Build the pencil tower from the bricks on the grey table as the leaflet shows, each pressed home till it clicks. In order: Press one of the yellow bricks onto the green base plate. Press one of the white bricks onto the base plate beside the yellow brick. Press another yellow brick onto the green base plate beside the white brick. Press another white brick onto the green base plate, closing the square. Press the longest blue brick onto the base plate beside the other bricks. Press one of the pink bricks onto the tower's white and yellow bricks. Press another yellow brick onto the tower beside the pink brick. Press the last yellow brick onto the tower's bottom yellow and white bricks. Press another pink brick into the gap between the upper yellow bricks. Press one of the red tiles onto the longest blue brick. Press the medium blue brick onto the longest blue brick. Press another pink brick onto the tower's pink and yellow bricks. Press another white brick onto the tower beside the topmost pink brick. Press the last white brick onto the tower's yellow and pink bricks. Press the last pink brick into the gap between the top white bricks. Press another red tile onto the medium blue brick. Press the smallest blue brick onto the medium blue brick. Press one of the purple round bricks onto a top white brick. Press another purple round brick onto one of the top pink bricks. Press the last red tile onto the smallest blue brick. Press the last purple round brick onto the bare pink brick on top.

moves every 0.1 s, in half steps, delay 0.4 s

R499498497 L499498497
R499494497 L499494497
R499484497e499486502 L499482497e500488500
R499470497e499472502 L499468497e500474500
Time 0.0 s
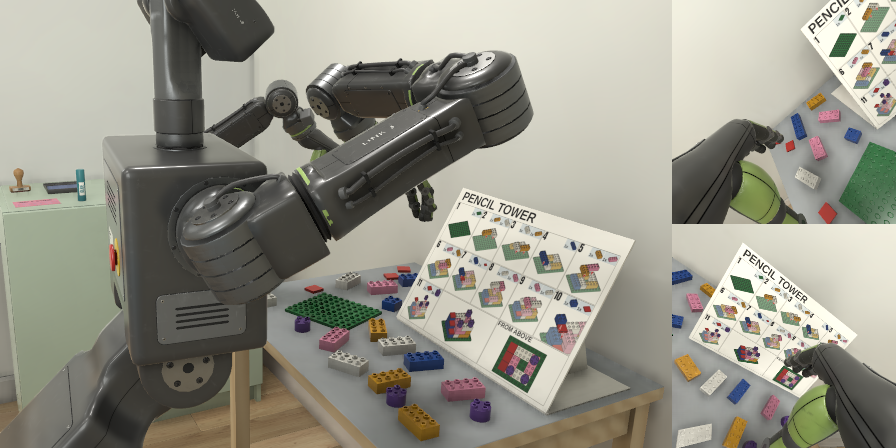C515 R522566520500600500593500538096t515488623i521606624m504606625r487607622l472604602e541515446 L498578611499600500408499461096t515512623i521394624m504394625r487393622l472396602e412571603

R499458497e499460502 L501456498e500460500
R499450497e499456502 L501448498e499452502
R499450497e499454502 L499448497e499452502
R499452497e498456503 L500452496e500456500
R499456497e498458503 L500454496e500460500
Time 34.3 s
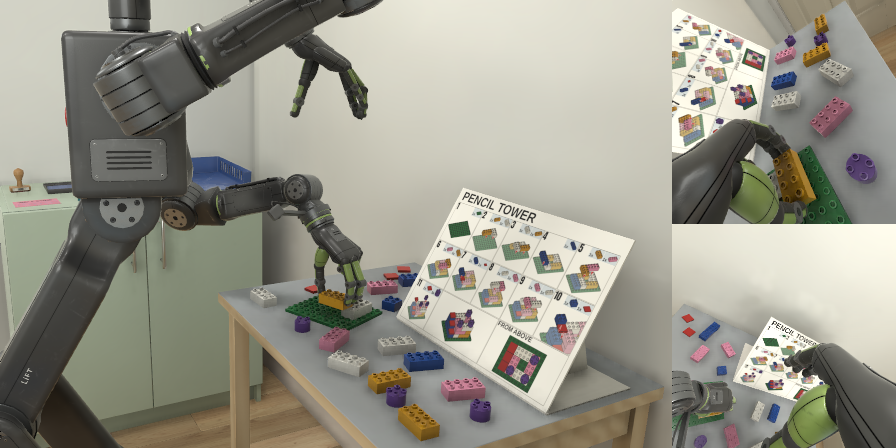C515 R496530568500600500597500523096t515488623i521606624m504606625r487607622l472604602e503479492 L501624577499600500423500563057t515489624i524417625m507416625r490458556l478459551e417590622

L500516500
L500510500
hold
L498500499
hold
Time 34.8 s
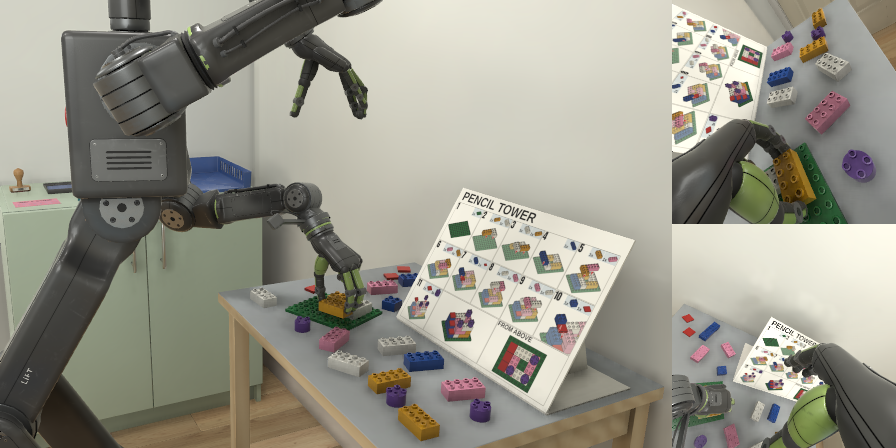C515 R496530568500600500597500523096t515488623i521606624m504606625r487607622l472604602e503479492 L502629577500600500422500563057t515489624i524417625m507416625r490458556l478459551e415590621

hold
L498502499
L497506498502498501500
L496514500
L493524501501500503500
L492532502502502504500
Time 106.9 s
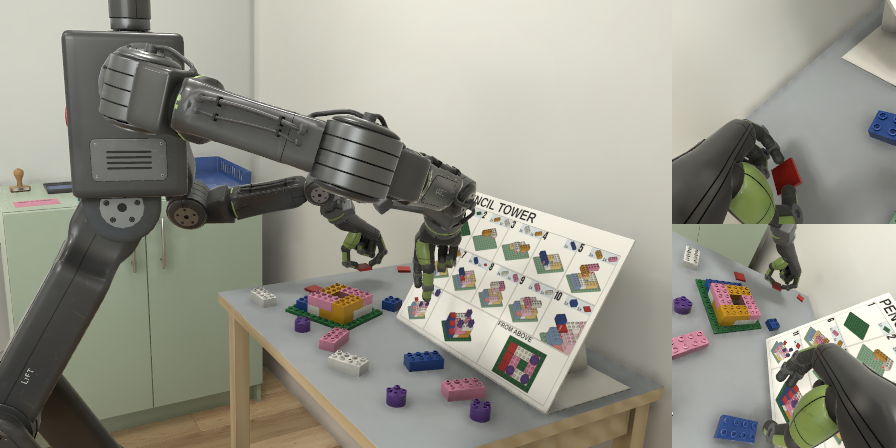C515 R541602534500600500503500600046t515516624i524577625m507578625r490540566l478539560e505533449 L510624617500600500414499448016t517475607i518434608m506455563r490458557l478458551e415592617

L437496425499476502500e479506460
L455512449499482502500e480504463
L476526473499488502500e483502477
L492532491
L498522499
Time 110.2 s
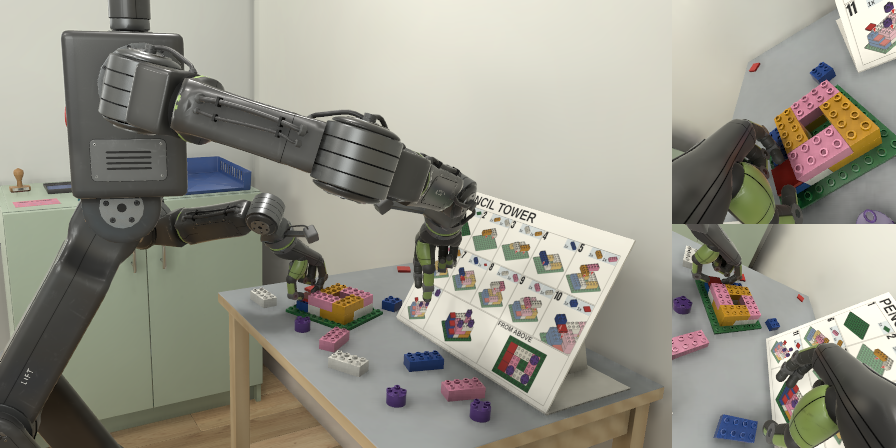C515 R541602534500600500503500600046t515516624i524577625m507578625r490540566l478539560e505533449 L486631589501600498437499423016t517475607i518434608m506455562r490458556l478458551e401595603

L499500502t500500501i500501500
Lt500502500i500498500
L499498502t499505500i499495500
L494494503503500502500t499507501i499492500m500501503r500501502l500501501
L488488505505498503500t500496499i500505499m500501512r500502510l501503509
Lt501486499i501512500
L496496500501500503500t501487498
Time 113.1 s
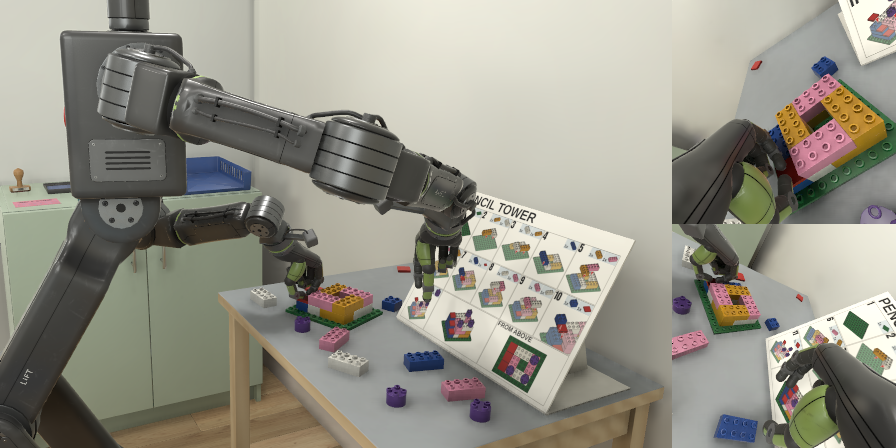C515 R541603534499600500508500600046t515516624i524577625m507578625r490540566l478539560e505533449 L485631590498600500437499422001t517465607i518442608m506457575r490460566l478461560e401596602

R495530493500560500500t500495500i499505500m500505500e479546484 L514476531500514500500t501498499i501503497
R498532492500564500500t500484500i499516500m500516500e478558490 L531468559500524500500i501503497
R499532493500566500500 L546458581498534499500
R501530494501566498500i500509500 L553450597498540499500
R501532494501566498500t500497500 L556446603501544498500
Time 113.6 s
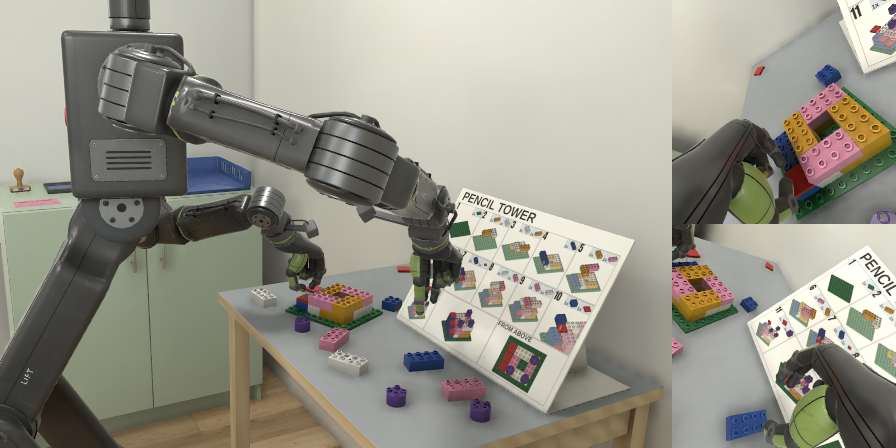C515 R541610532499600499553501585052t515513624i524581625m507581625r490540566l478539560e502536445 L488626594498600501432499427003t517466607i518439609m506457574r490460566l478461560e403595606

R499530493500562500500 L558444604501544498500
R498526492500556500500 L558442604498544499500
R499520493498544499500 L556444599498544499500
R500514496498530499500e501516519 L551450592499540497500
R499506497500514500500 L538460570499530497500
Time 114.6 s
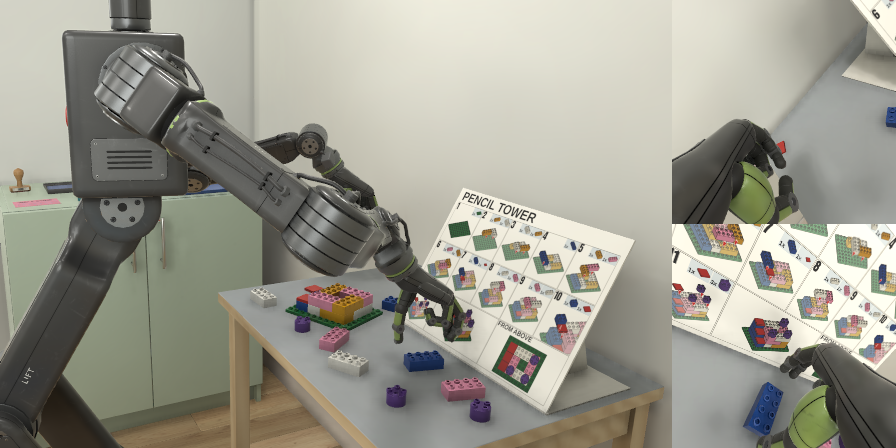C515 R541622529500600500597500522078t515500624i523593626m507593625r490540566l478539560e497555451 L514603640500600500401500484001t518465607i518440608m506457574r490460566l478461560e417572646

hold
hold
hold
R501498498 L499500495
hold
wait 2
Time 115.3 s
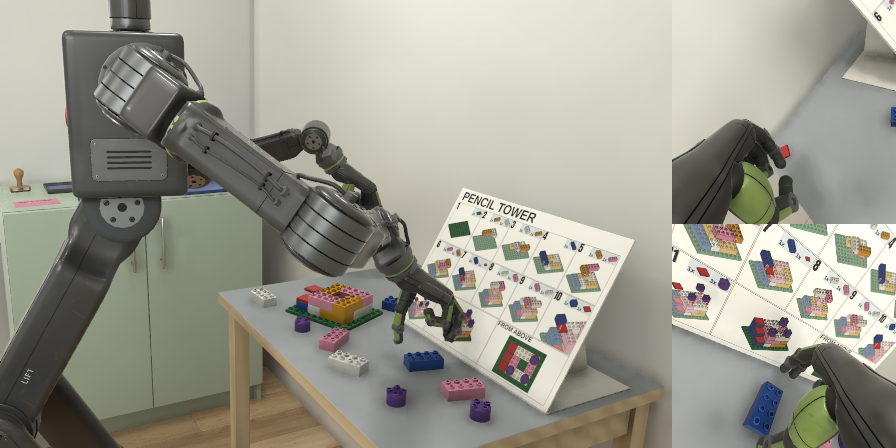C515 R541622529500600500597500523078t515500624i523593626m507593625r490540566l478539560e497555451 L515602641500600500401500486001t518465607i518440608m506457574r490460566l478461560e418572647

R497514498
R496530500t500504500i500496500m500496501
R496536500498502499500t500510500m499495500r500500499l501500499
R498532499t500505500r500500501l501500500
R498524499t500505500i500496500m500495500r500500501
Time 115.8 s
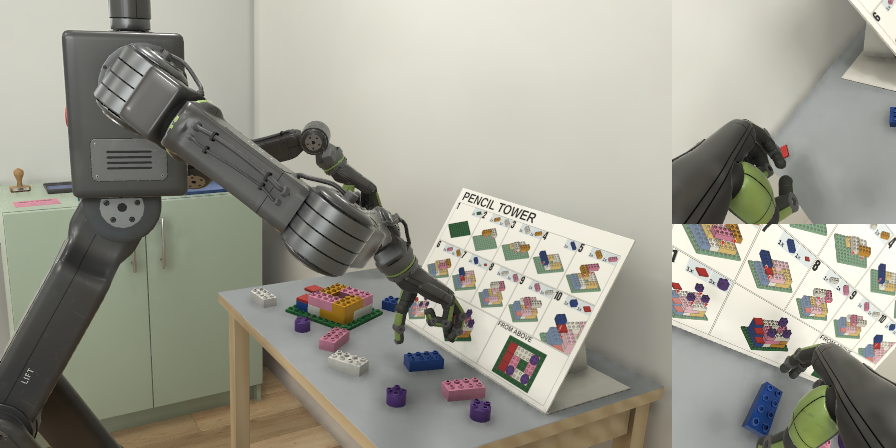C515 R542623529500600500597500523078t515500624i523593626m507593625r490540566l478539560e497555451 L515603640500600500401500486001t518465607i518440608m506457574r490460566l478461560e418572646

R498514499t500504500i500496500m500495500
Ri500496500m500495500
Rt500499500i500496500m500499500
Rt500499500i500496500
Rt500509500i500497500m500496500r500500499
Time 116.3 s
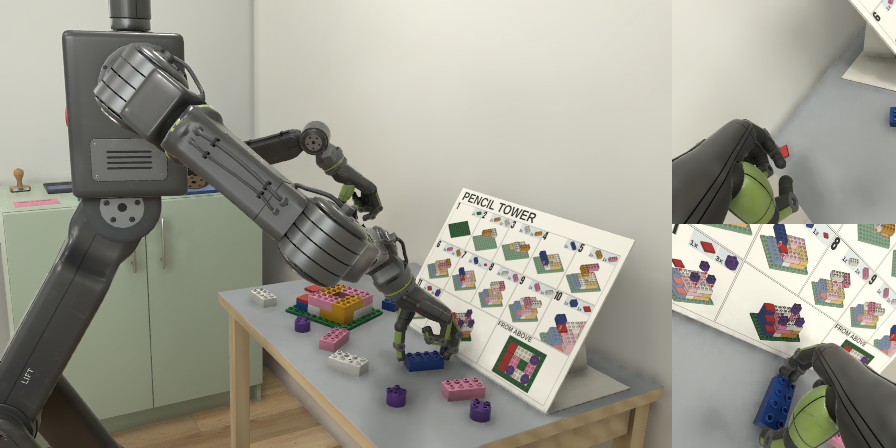C515 R541631529500600499598500522062t515509624i523587626m506586625r490540567l479539560e496559453 L515603640500600500401500486001t518465607i518440608m506457574r490460566l478461560e418572646

R499496497t501525497i499492499m500489498r500500497l500500498
R498480499t503537493i499485499m500484497
R494462506503498499500t503536492i499483498m500482496r500500497l501500497
R474454534501490498500t503537491i499481498m499480496r500500497e514484508
R452456565500482500500r500500497l501501497
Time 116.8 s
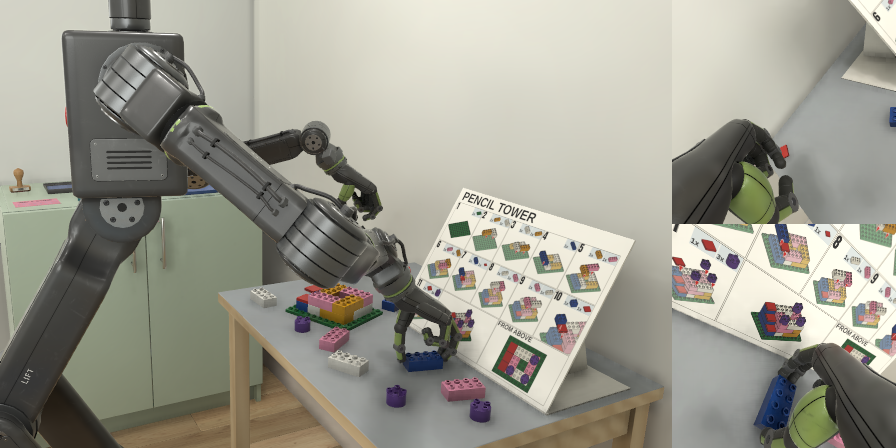C515 R541631529500600499598500522059t515510624i523584625m506585625r490540565l479539559e496559453 L515603640500600500401500486001t518465607i518440608m506457574r490460566l478461560e418572646

R435464590499476502500r500500497
R428472602500472500500r500500497l500500498
R424476604500470500500r500501497l500500498e518508570
R425476602500470500500e516504576
R425474602500472500500e512504583
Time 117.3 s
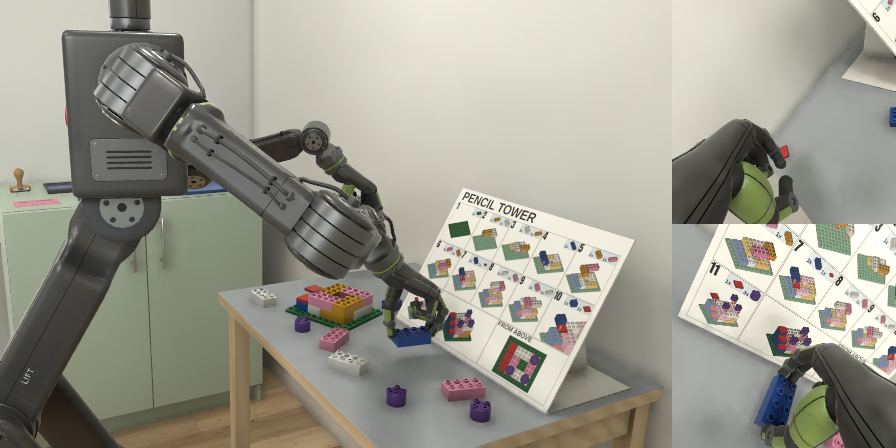C515 R531620544500600500593500536057t515512625i524584625m506584625r490540560l479540555e499558458 L515603640500600500401500486001t518465607i518440608m506457574r490460566l478461560e418572646

R425476602502472501500r500501498l500501499e506506586
R425476602502472501500e502504589
R427476599502472501500e497500590
R429476596500472500500t502536491r499501499l500501499e492496590
R434482587500474500500e487494583
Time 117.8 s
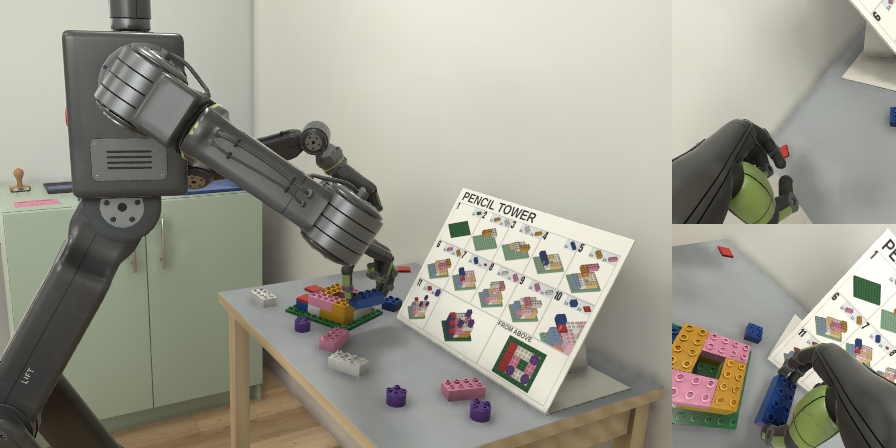C515 R511615573500600500580500559057t515512625i524584625m506584625r490541557l479540552e502560479 L515603641500600500401500486001t518465607i518440608m506457574r490460566l478461560e418572646

R451496566503480499500e485500563
R466512543503486499500e484506539
R483526518502492501500e486512520
R495530504e490512506
R499520497
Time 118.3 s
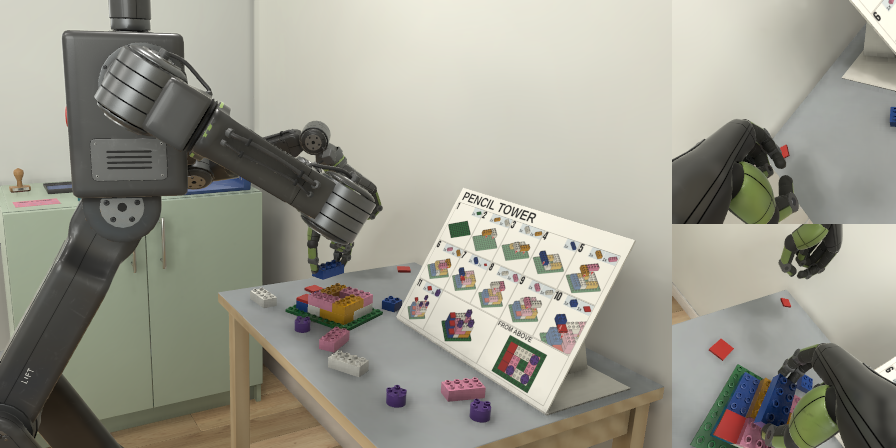C515 R495612596500600500565500576057t515512625i524584625m506584625r490542556l478541551e500559501 L515603641500600500401500486001t518465607i518440608m506457574r490460566l478461560e418572646

hold
R499498497
hold
hold
R502500504498500499500
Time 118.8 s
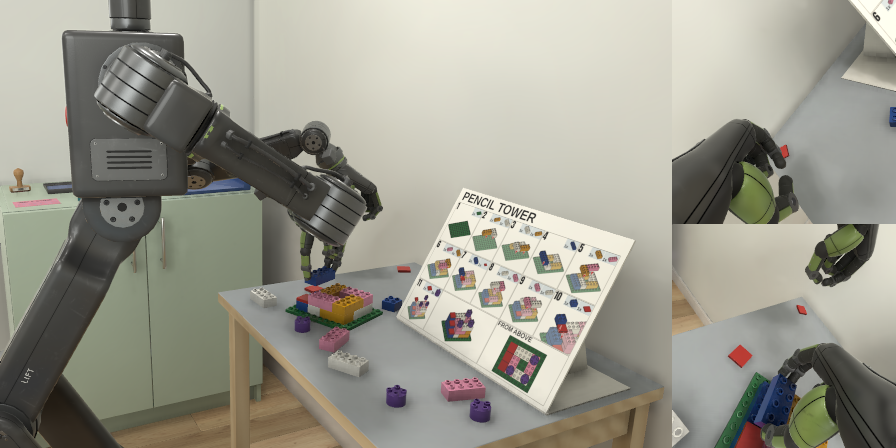C515 R494617597499600500563500577057t515512625i524584625m506584625r490542556l478541551e498561503 L515603640500600500401500486001t518465607i518440608m506457574r490460566l478461560e418572646

R506504510
R502510508
R500516500
R499520497
R499520497
R498516496
R498508496
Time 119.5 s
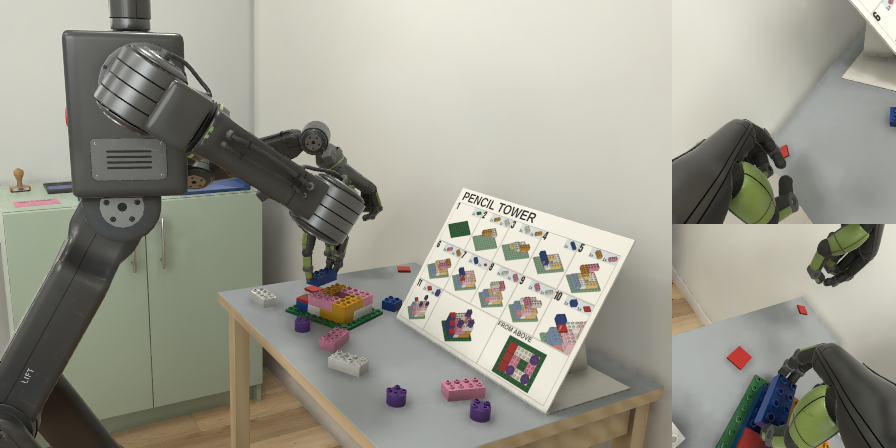C515 R495619599500600499563501577057t515512625i524584625m506584625r490542556l478541551e497562505 L515603641500600500401500486001t518465607i518440608m506457574r490460566l478461560e418572646

R500504496
hold
hold
hold
R498498496
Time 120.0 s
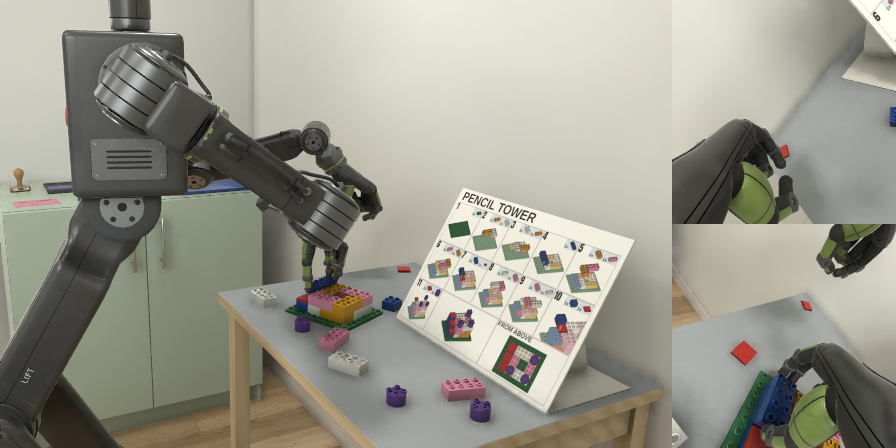C515 R495623599500600499563501577057t515512625i524584625m506584625r490542556l478541551e495564505 L515603641500600500401500486001t518465607i518440608m506457574r490460566l478461560e418572646

R498498496499500497500
R498500496
R498504496
R499512495499500502500
R499522493
R500530491497500501500
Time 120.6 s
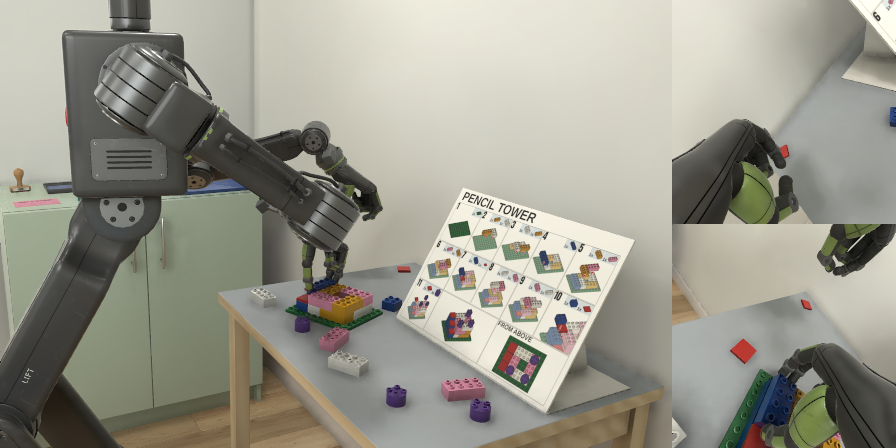C515 R495624598501600499563500577057t515512625i524584625m506584625r490542556l478541551e495564505 L515603641500600500401500486001t518465607i518440608m506457574r490460566l478461560e418572646

R500536488t501536491m500480496r500501499
R500532488t503537491m500481496
R500530488495502501500
hold
L500498500
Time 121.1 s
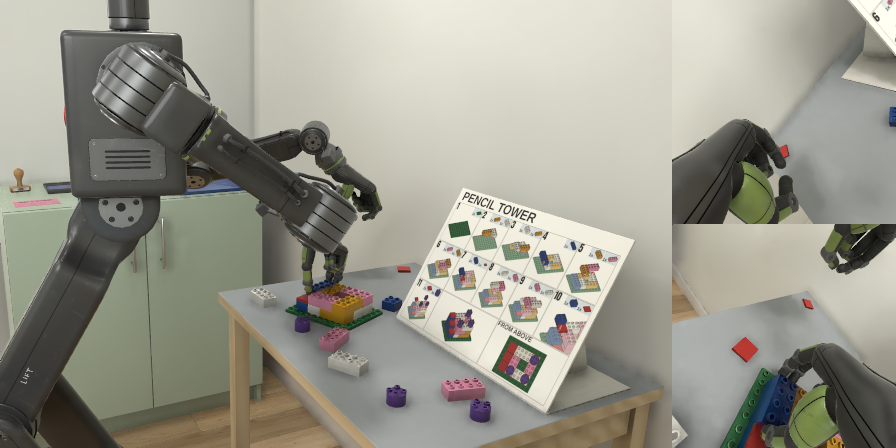C515 R495625598501600499563500578057t515512624i523584625m506584625r490542556l478541551e495565505 L514602640500600500401500486001t518465607i518440608m506457574r490460566l478461560e418572646

R500528488t502529495i499486499m500486498
R499516493499500502500t500510499i500495500m500495500
R499504497502500501500t500499500i500501500m500501500
R499500497t500497500i500503500m500503500
R498498496t500496500i500505500m500505500
R498496496t500488500i500512500m500512500r500498504l500500503
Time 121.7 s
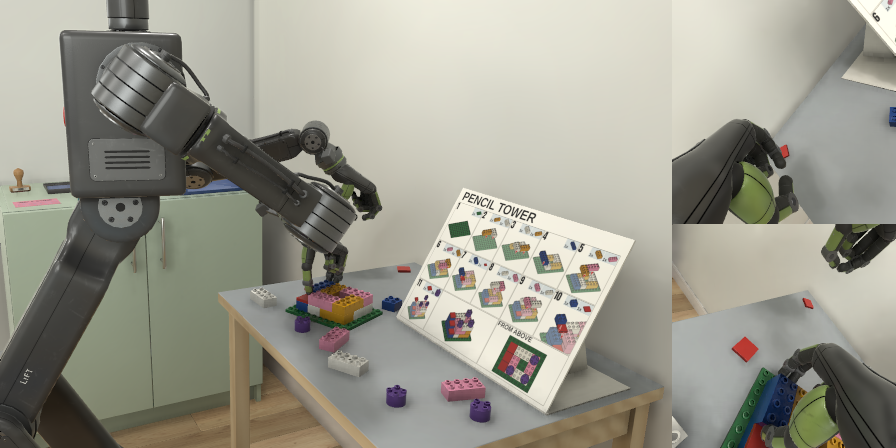C515 R495625598501600499563501577058t515511624i523584625m506584625r490543556l478541551e495565505 L514602640500600500401500486001t518465607i518440608m506457574r490460566l478461560e418572646

R498490496t500490500i500507500m500507500r500499504l500499503
R499474497t500495500i500502500m500503500r500498507l501498506
R502460488
R508460449500494500500t500501500r500500504l500500503
R512468406500490500500t500501500r500500502l500500502
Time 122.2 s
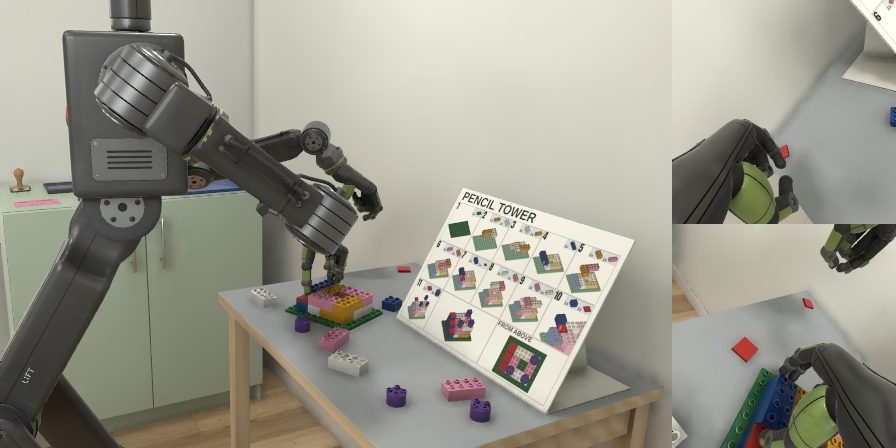C515 R495625598500600499563500577077t515501624i523594625m506593625r490542558l478541553e495565504 L515603641500600500401500486001t518465607i518440608m506457574r490460566l478461560e418572646

R518480376502486501500r500500502
R519488366501484503500e523474363
R517492365499484502500r500500501l501500501e514464363
R516494371499484502500e501460369
R514504391499486502500e490464388
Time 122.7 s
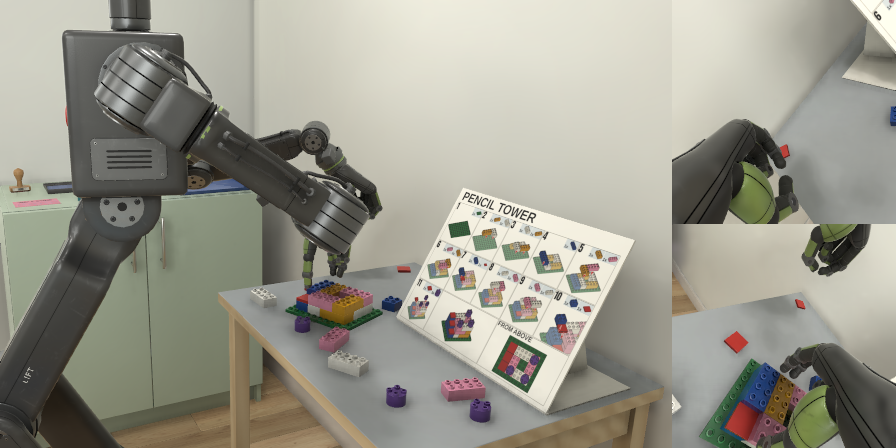C515 R497616581501600500558500581079t515500624i523593625m506594625r490541565l478539559e501562486 L515603641500600500401500486001t518465607i518440608m506457574r490460566l478461560e418572646

R511516416500490500500e485474418
R504530452500494500500
R501536482
R499526497
R500508500500500500500
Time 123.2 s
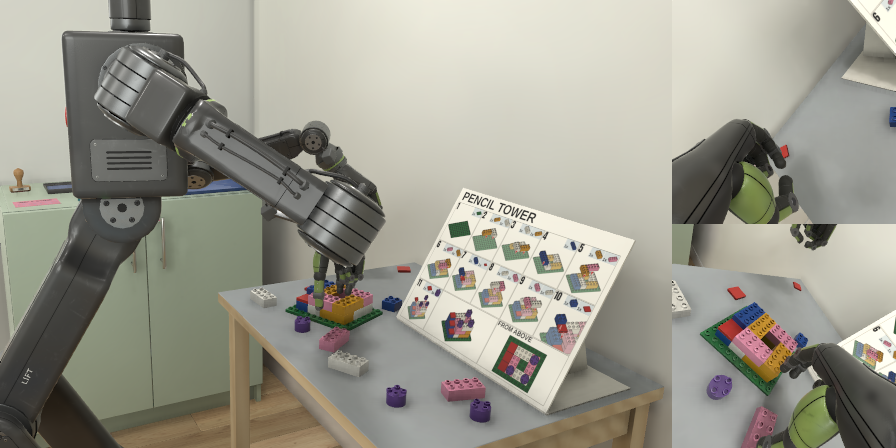C515 R502617551500600500547500588079t515500624i523593625m506594625r490541566l479539559e500553455 L515602640500600500401500486001t518465607i518440608m506457574r490460566l478461560e417572646

R498498499
hold
R498500499
R497514501
R499528502t500505500i500496500m500495500
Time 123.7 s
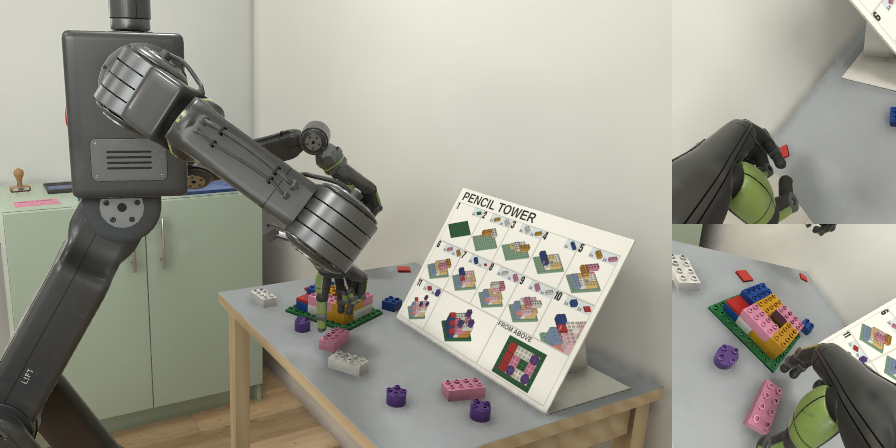C515 R502622549500600500546500589079t515500624i523593625m506594625r490541566l479539559e499555453 L515602641500600500401500486001t518465607i518440608m506457574r490460566l478461560e418572646

R497534501t500510501l500500499
R498532499t500505500i500496500m500496500l500499500
R498524499t500505500i500495500m500495500
R499514497i500495500m500495500l500500501
R498504499t500504500i500495500m500495500
Rt500504500i500495500m500495500
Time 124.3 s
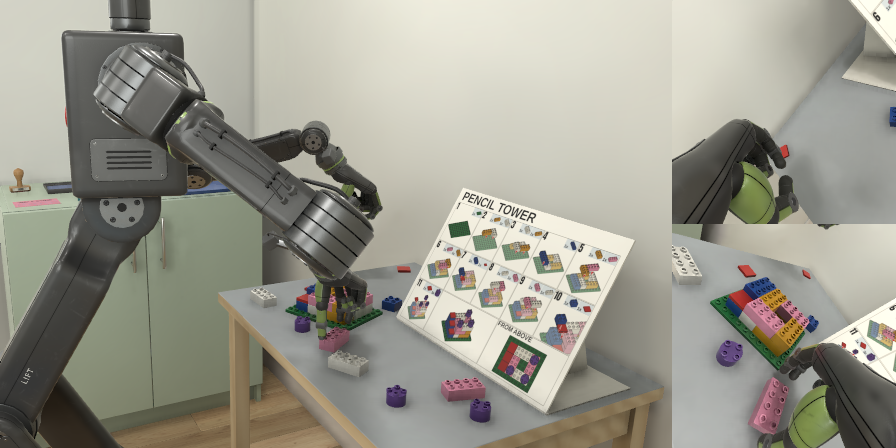C515 R502629549500600500546500589067t515507625i523589625m506589625r490541566l479539559e497558454 L515603641500600500401500486001t518465607i518440608m506457574r490460566l478461560e418572646

Rt500507500i500497500m500497500l500500499
Rt501521498i500491500m500492499r500500498l501500497
R499498497t502534493i499485498m500485497r500500497
R499484497t503536492i499482498m500483496r500500497l501501497
R500464500t503537491i498480497m500481495r500500497l501500497
R503438511500502500500m499480496r500500497l500500498e520472505
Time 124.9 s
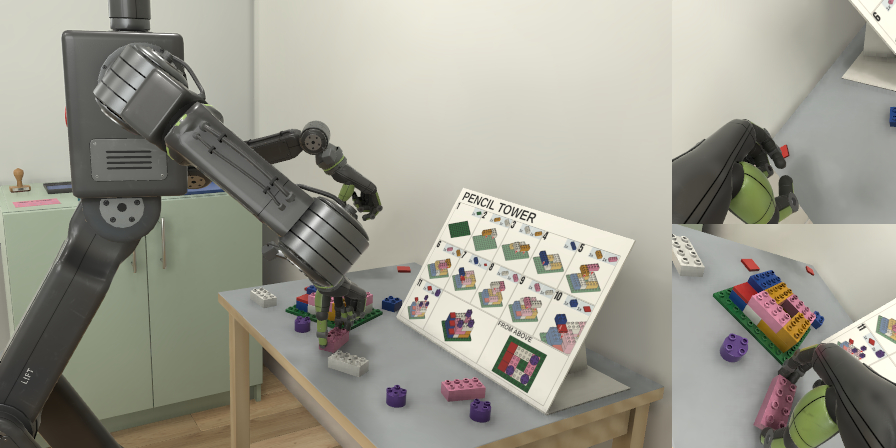C515 R502631549500600500546500589059t515510624i524584625m506584625r490540565l479539559e496559455 L515602641500600500401500486001t518465607i518440608m506457574r490460566l478461560e418572646

R508424526500504500500r500500497l500500498e528468520
R520438558500510500500r500500497l500500498e531482555
R530462589500516500500e527502589
R535478605498518499500m500481496r500501498l500501498e521510609
R535486605498518499500e513508611
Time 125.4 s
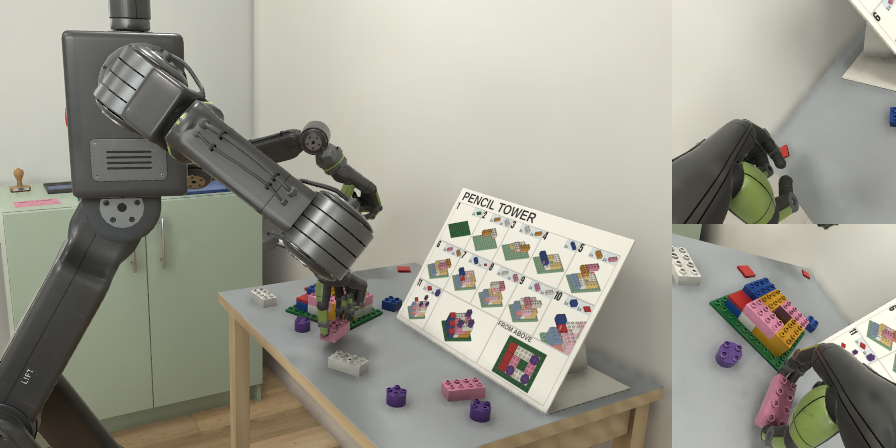C515 R503622551500600500547500588057t515511624i523584625m506584625r490540561l479539555e500555456 L515603640500600500401500486001t518465607i518440608m506457574r490460566l478461560e418572646

R528494588500516500500e505506593
R522498566501512498500r500501499l500501499
R513508537501508498500
R505518515
R501514503501502498500r499501499
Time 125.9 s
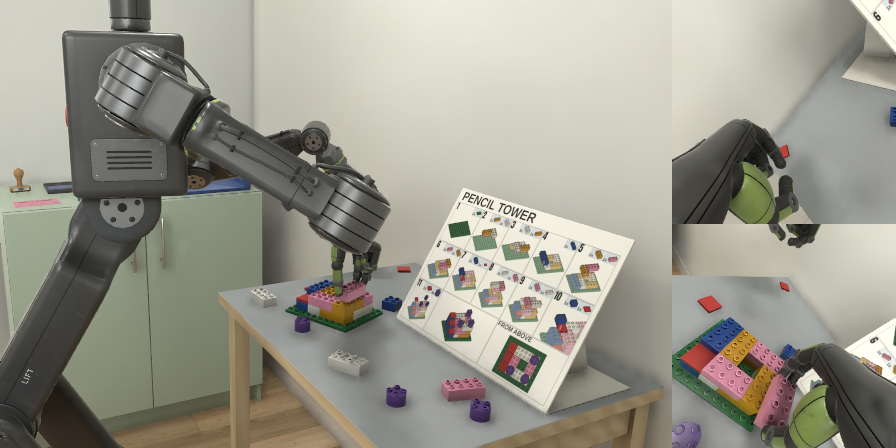C515 R512614577499600499560502580057t515511624i523584625m506584625r490541558l478541552e505556482 L515603641500600500401500486001t518465607i518440608m506457574r490460566l478461560e418572646

hold
hold
hold
R498504499503500499500
R498508499503498499500
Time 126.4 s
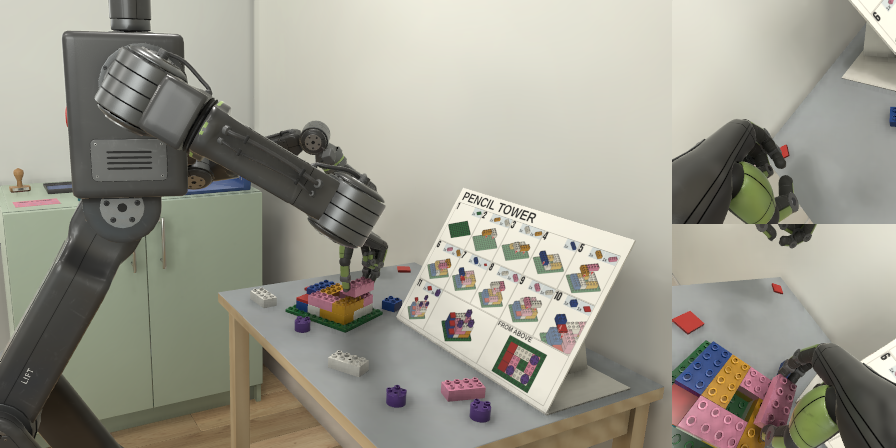C515 R514617583500600499564501577057t515511624i523584625m506584625r490542556l478541551e503558488 L515602640500600500401500486001t518465607i518440608m506457574r490460566l478461560e418572646

R498506499
hold
hold
hold
R498502496
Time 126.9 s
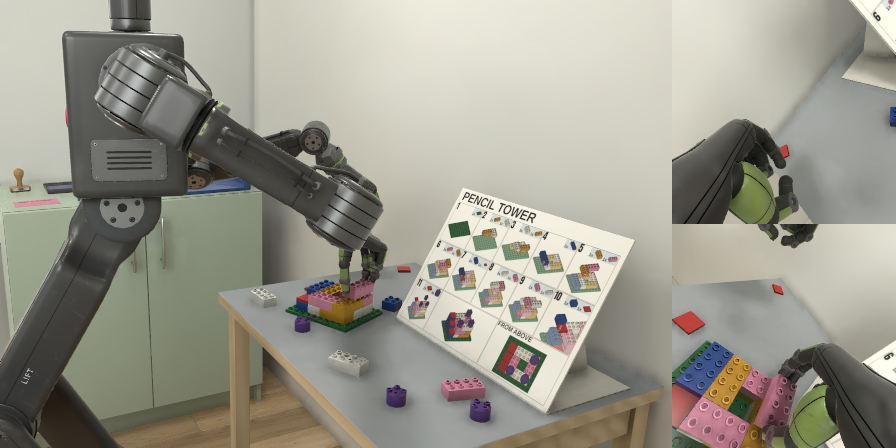C515 R514619583500600500563500578057t515511624i523584625m506584625r490542556l478541551e503559488 L515603641500600500401500486001t518465607i518440608m506457574r490460566l478461560e418572646

R498506496
R499514495
R499524493497500501500
R499532490
R498538487495502501500
R498536487
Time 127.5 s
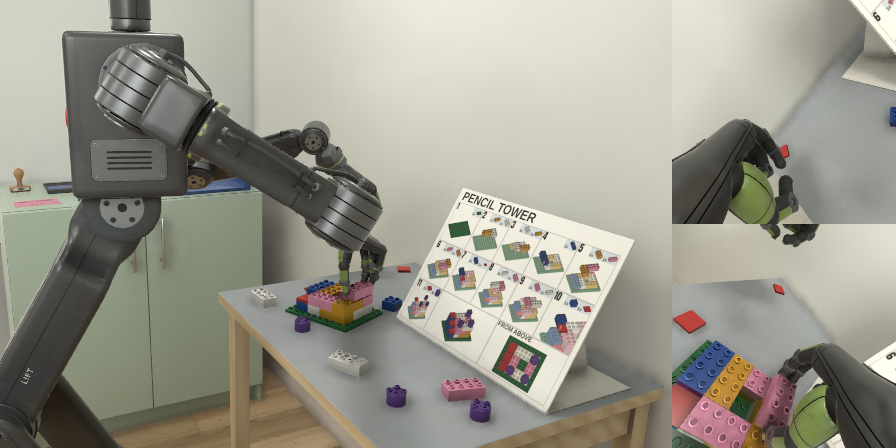C515 R514619583501600501563499578057t515511624i523583625m506583625r490542556l478541551e502559488 L514602640500600500401500486001t518465607i518440608m506457574r490460566l478461560e418572646

hold
hold
R498518492497500501500t501520498i500491500m500491499
R499504497499500502500t500500501i500500501m500499500
R499500497t500498500i500502500m500502500
R498500496t500497500i500504500m500504500
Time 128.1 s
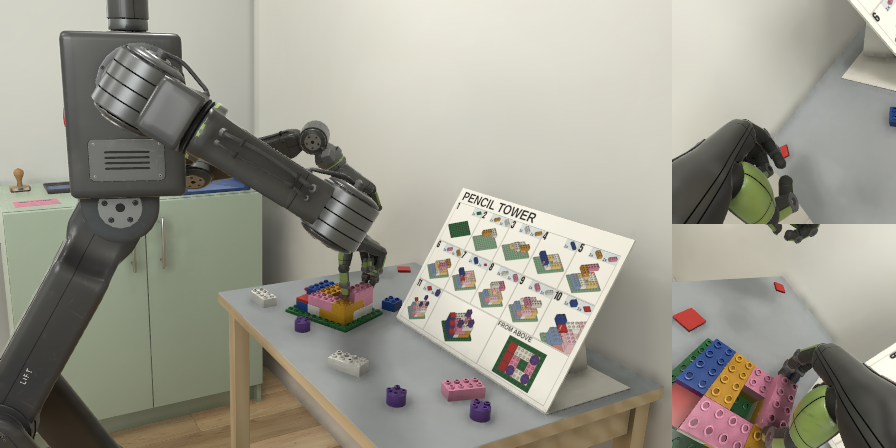C515 R514620583501600500563500578057t515511624i523583625m506583625r490542556l478541551e502560488 L514602640500600500401500486001t518465607i518440608m506457574r490460566l478461560e418572646

R498498496t500490499i500510499m500511500r500499502l500499501e502496501
R497492498t500489499i500509500m500511500r500499504l500499504e503492502
R498478499t500494500i500505500m500505500l500499503e506488501
R499466495t500509500i500491500m500492500r500499508l501499507e510484494
R498456471t500515500i500487500m500488500e514480471
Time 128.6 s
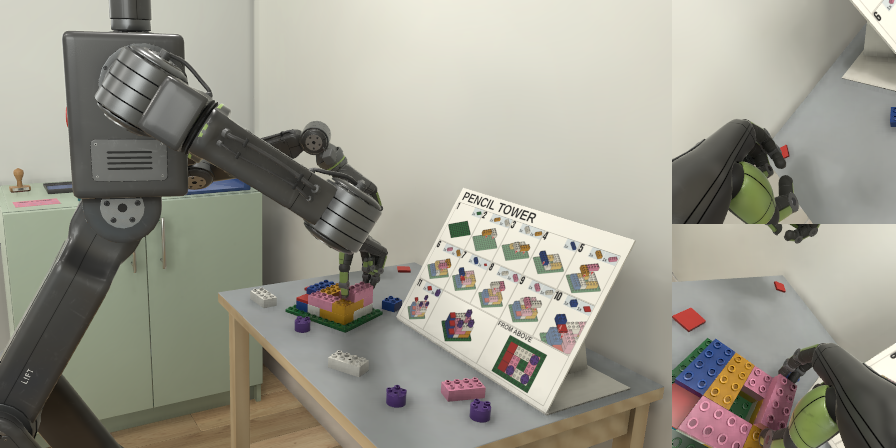C515 R514620583500600499563501578074t515502624i523591625m506591625r490542557l478541552e502559488 L515603641500600500401500486001t518465607i518440608m506457574r490460566l478461560e418572646

R493456443500498500500t500513500i500488500m500488500l501499504e514478443
R492478413500496500500t500505500m500495500e505486415
R491508391500494500500t500504500i500496500m500495500e493494395
R487526382502494501500t500504500m500496500e482496386
R487526382502494501500t500503500m500499500
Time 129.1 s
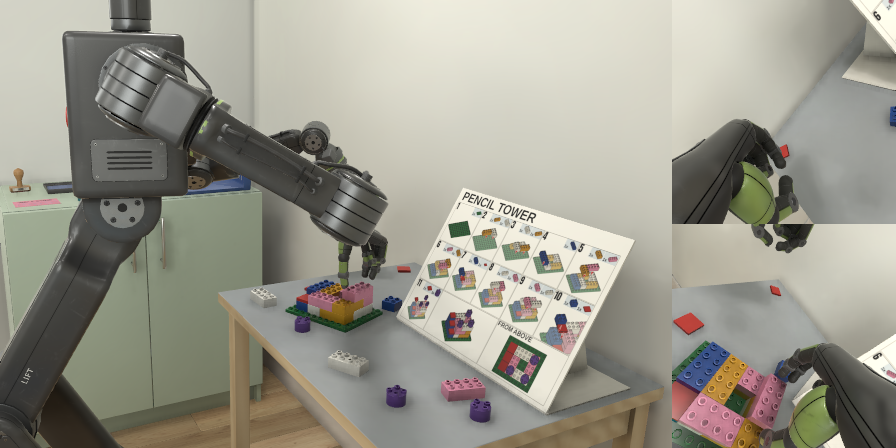C515 R513611576500600500562500578054t515512624i523581625m506582625r490540566l479539560e505555482 L515602641500600500401500486001t518465607i518440608m506457574r490460566l478461560e418572646

R489524383499494502500t501514499i500493499m500494499r500500498l500501498
R488526385499494502500t500504500i500498500m500498500r500500499l500500499
R488524392500494500500t500512498i500494499m500493499r500500498l500500498
R491520403500494500500t499494501i500503501m500502501r500500501l501500501
R493516427e472472445
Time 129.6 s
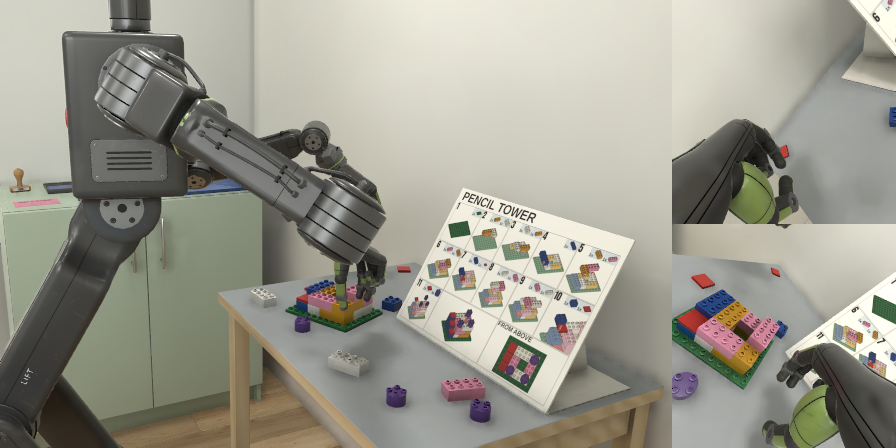C515 R510617548500600500558500581043t515518624i523576625m506578625r490540566l479539559e499553452 L515602640500600500401500486001t518465607i518440608m506457574r490460566l478461560e418572646

R495510453500498500500
R498504478
R498502492
R498498499
hold
